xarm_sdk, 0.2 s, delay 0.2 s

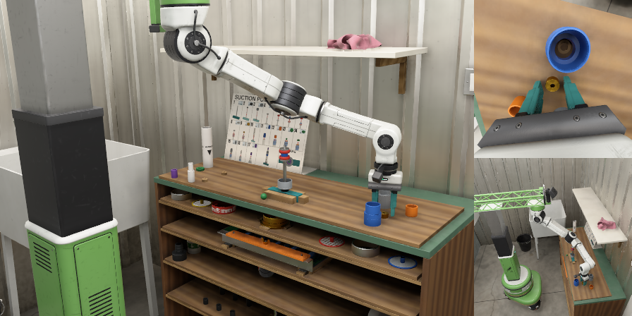R 697 -444 33, 0 0 -100, -38 92 0, 42. Base. Camera -674 -1124 607, 70 66 -26, 68 -73 -3
arm.set_servo_cartesian([696.9, -443.7, 33.0, -180.0, -0.1, -157.4])
arm.set_gripper_position(377)
base.move(0.0, 0.0, 0.0)

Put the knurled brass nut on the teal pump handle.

arm.set_servo_cartesian([696.0, -443.8, 27.2, -179.9, -0.1, -157.4])
arm.set_gripper_position(16)
